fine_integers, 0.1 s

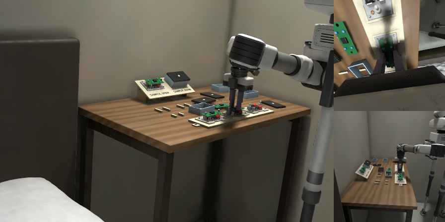R 534 57 47, -1 0 -100, -100 -1 1, 22. Base. Camera -472 1489 480, 67 -70 -27, -70 -71 9
53398,5675,4705,22239,-22097,-55,2246,0,0,0

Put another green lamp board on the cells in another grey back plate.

53503,5710,5503,22246,-22099,-78,2811,5,-2,-1
